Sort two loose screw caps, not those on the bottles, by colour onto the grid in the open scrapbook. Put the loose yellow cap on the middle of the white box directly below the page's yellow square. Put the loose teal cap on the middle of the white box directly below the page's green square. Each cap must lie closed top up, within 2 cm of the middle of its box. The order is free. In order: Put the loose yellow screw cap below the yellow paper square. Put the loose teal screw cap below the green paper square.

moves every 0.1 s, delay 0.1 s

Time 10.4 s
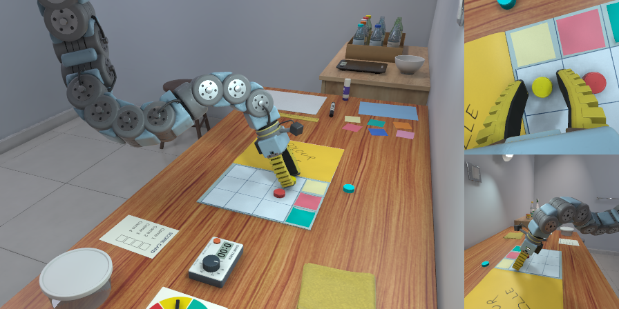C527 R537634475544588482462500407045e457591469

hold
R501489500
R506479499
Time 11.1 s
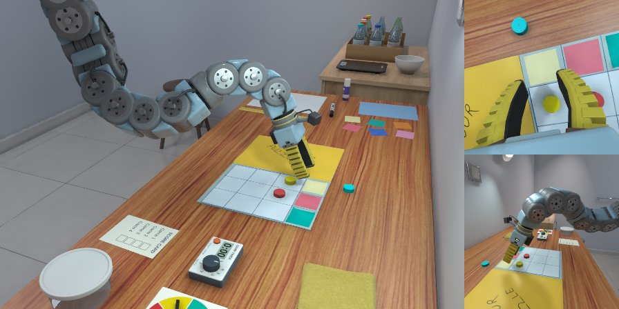C527 R553625471538591485462500407045e472583470

R541500491502501505500e545486520
R539500492502500505500e545489523
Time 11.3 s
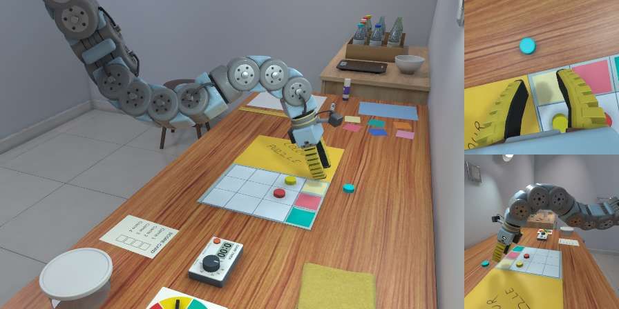C527 R563625469534593486462500408045e482579474

R536500494501499503500e539483519
R529500494500500502500e530481511
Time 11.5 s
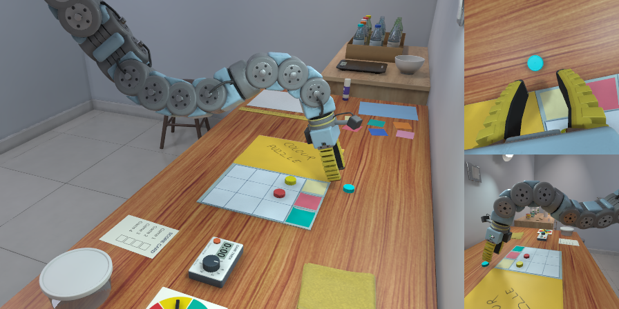C527 R569626469532594487463500407045e492575479

R519500495
R508501498
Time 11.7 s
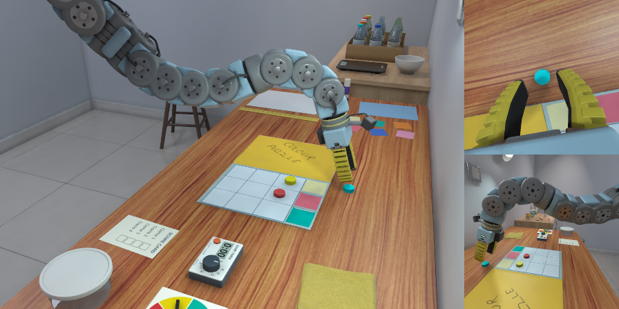C527 R573626467531594487462500407045e497572480

R502500500
hold
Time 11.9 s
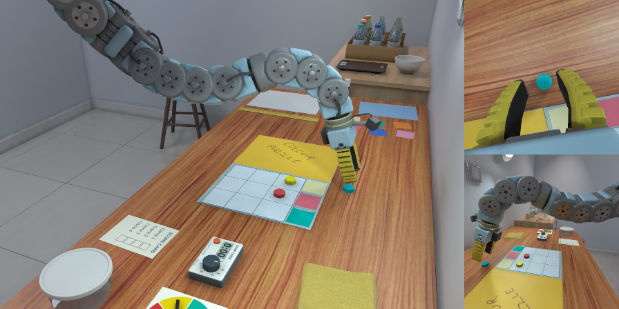C527 R574626467531594487462500407045e497572480

hold
R500511500
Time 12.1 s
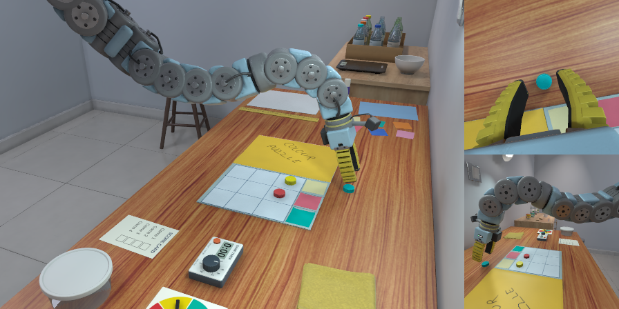C527 R574626467532594487462500407045e497572481

R499522500
R499522500
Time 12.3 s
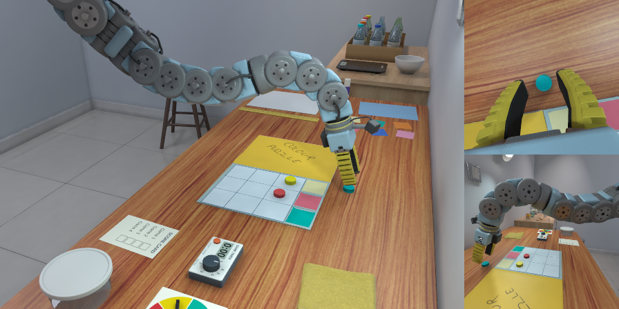C527 R574630467531594487462500408045e497574481

R500514501
R501508500
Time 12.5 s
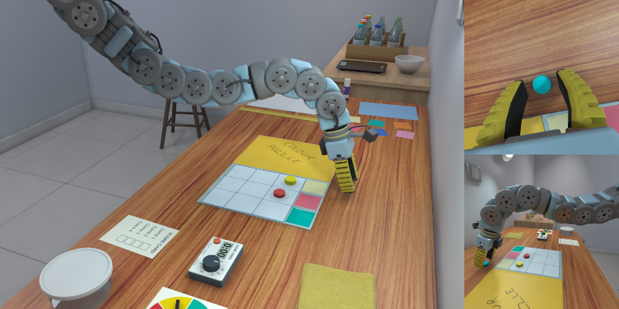C527 R574634467531594487462500408045e497575482

R500505500
hold
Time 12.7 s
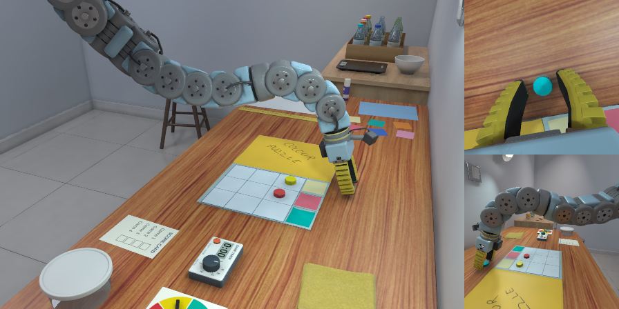C527 R574635467531594487462500407045e497576482

R500501500500500500474
hold
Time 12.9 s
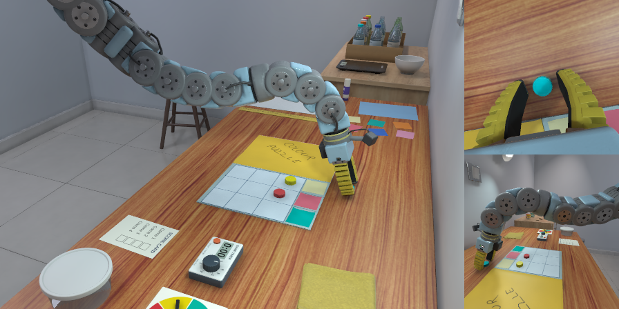C527 R574635467531594487462500407033e496576482

hold
hold
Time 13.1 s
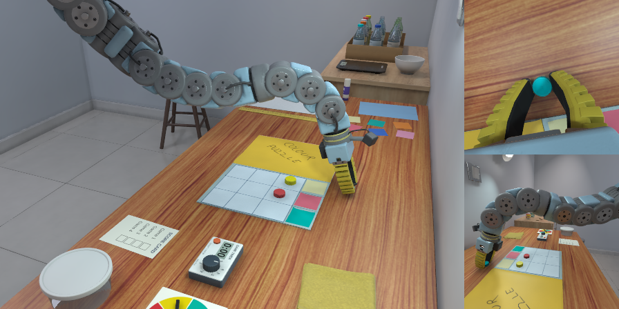C527 R574635467531594487462500407025e496576482

R499499499
R499491499
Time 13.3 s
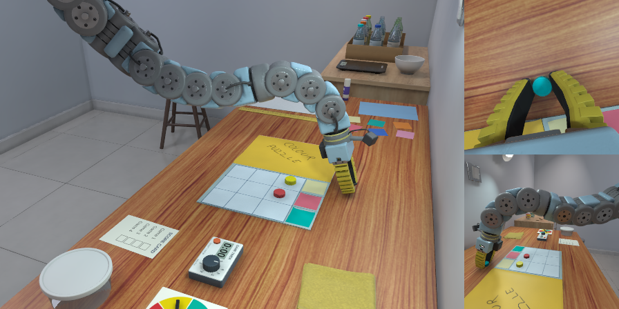C527 R573635467531594487462500407025e496576482

R500485500500500500495
R502488501
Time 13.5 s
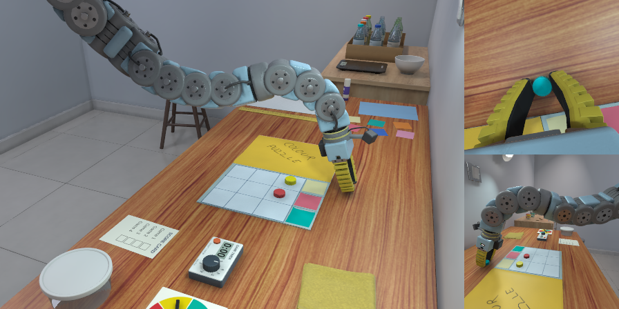C527 R574631467532594487462500407025e496575481

hold
hold
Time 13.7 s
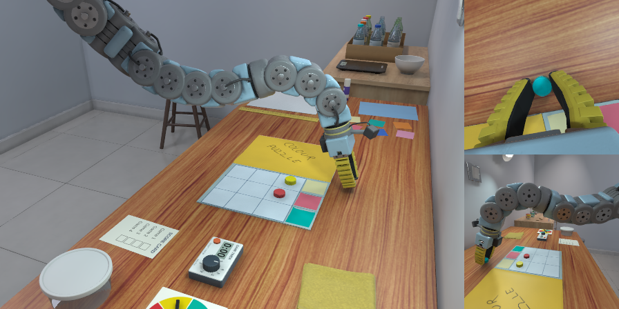C527 R574631467531594487462500407025e497574481

hold
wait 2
R491500493
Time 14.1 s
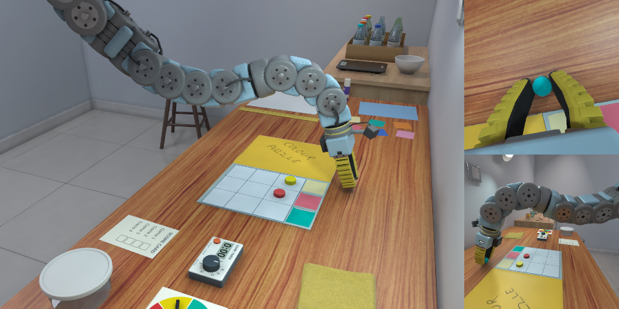C527 R574631467531594487462500407025e497574481

R481500485
R469502477
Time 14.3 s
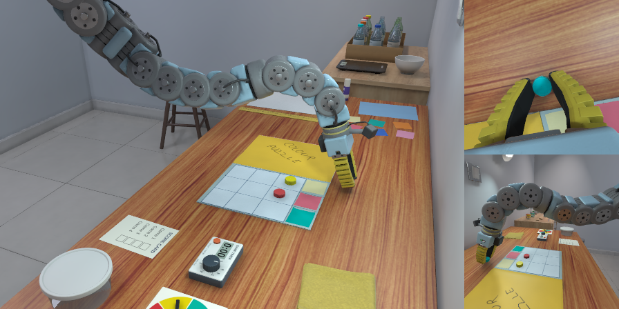C527 R570630464532594487462500408025e493576478

R464501474
R460501472
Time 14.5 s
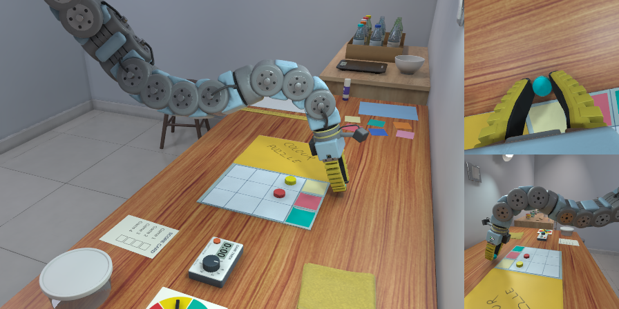C527 R562630459532594487462500407025e485580471

R458503471
R458502473
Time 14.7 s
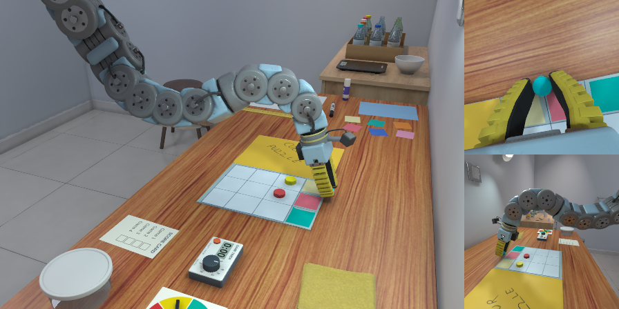C527 R553630453532594487462500407025e477583464

R457502475
R455501479
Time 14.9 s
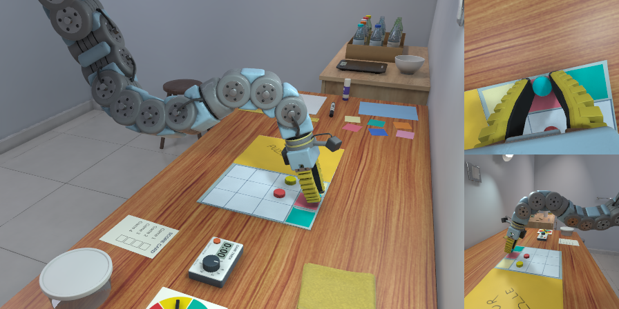C527 R542630446532594487462500407025e468585459

R454502484
R458503493e461506487
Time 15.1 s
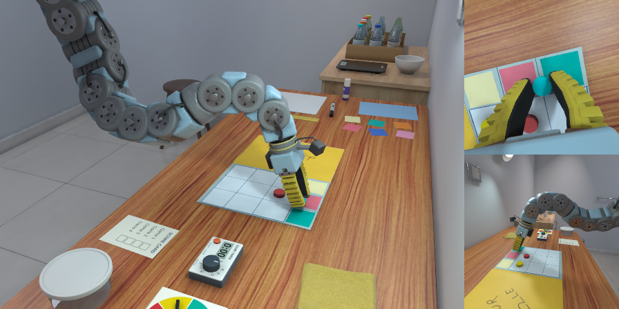C527 R532630444532594487462500407025e459587455

R463506500e464503489
R476507502e476501492
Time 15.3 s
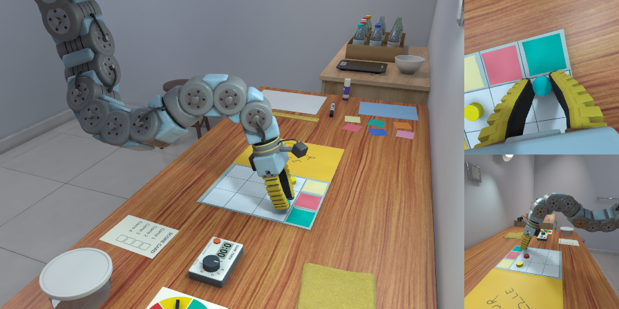C527 R525631444532594487462500408025e451588452

R488509501e487501495
R497506500e495501497
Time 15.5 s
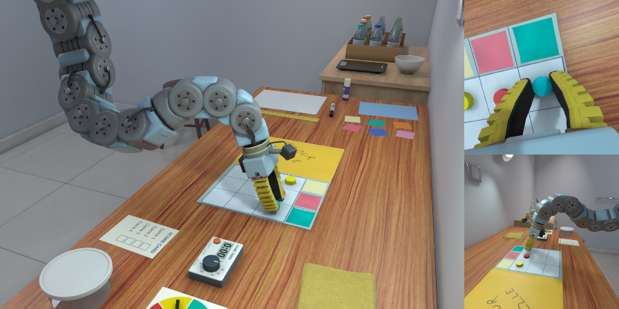C527 R523633444531594487462500407025e448588451

R500504500500500500523
hold
